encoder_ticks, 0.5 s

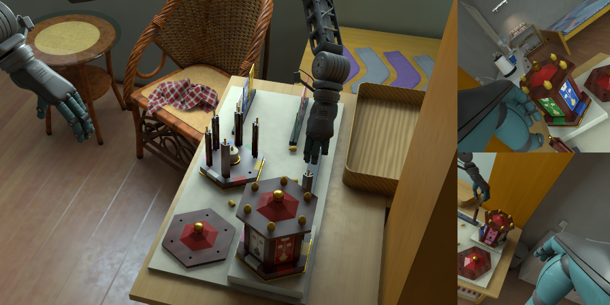R joints 26 68 -10 116 78 -77 1, 502 -345 487, 1 -1 -100, 87 50 0, 96, tips 15 -12 123, 21 106 124, 4 106 125, -13 107 122. L joints 70 39 -94 67 106 -29 -35, 666 191 234, 8 -8 -99, -67 73 -11, 19, tips 15 -30 124, 24 -63 125, 6 -63 125, -10 -41 66. Torso joints 550. Base. Camera 1364 -538 1165, -61 41 -68, 57 82 -1
2346,2820,1935,3367,2935,1171,2054,96,15,-12,123,21,106,124,4,106,125,-13,107,122,2840,2493,984,2808,3255,1715,1650,19,15,-30,124,24,-63,125,6,-63,125,-10,-41,66,550,0,0,2048

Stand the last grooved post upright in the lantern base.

2347,2820,1935,3366,2935,1170,2054,96,15,-12,123,21,106,124,4,106,125,-13,107,122,2785,2465,1044,2747,3297,1682,1526,18,14,-30,124,24,-63,125,6,-63,125,-10,-41,66,550,0,0,2048
